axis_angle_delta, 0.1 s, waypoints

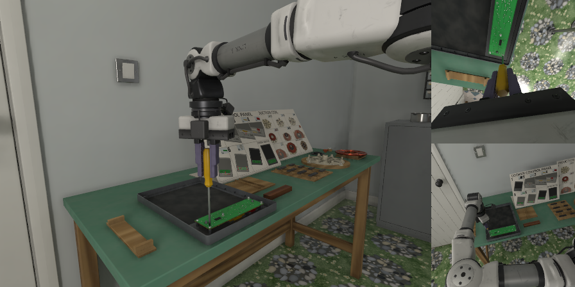R 734 129 157, 0 0 -100, -100 1 0, 19. Base. Camera 529 595 299, 36 -92 -16, -93 -37 -2

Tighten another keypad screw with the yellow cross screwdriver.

position: 0.2 -0.1 -0.6; rotation: 0.00 0.00 -1.00 24.0; gripper: 0.9
base: 0.0 0.0 0.0
